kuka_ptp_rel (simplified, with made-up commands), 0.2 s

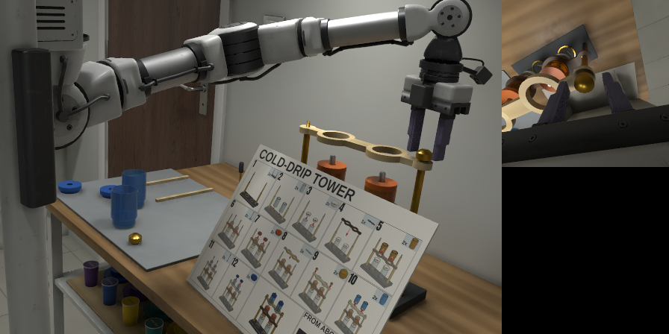R joints 8 102 81 63 83 104 131, 722 -403 310, 0 0 -100, -40 -92 0, 48. Torso joints 682. Base. Camera -218 -710 548, 77 56 -30, 60 -79 8

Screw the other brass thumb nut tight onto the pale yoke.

PTP_REL {A1 -0.24, A2 2.04, A3 -1.06, A4 -0.79, A5 -1.27, A6 1.94, A7 -2.55}
